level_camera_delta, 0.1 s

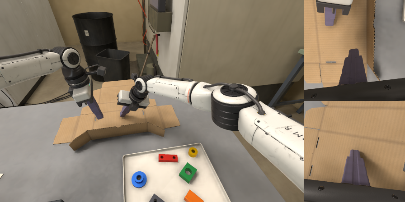R -145 510 510, -48 84 25, 87 42 26, 0. L -217 431 421, 14 99 5, 30 0 -95, 0. Base. Head -10 40. Camera 534, 0 64 77, 100 0 0

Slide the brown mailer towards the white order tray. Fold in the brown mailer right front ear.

R512459501500500500500 L503506516501468495500 B500500500 E500500
